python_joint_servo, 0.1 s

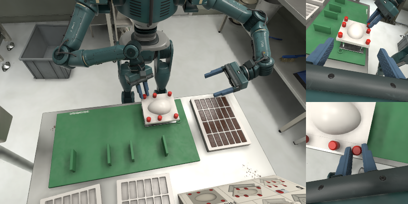R joints 51 31 -67 124 -140 92 51, 413 -50 101, 40 19 -89, 44 -90 1, 20. L joints 48 67 -52 94 -40 66 -79, 461 223 206, 7 -92 -38, -100 -8 2, 90. Torso joints 499. Base. Camera 887 -112 759, -54 12 -83, 13 99 6
right.servo_j([0.883, 0.540, -1.169, 2.157, -2.446, 1.601, 0.892])
right.gripper.move(0.020)
left.servo_j([0.834, 1.163, -0.901, 1.634, -0.692, 1.150, -1.379])
left.gripper.move(0.090)
torso.move(0.499)
base.move(0.000, 0.000, 0.000)

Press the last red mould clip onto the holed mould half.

right.servo_j([0.881, 0.541, -1.170, 2.160, -2.447, 1.603, 0.894])
right.gripper.move(0.029)
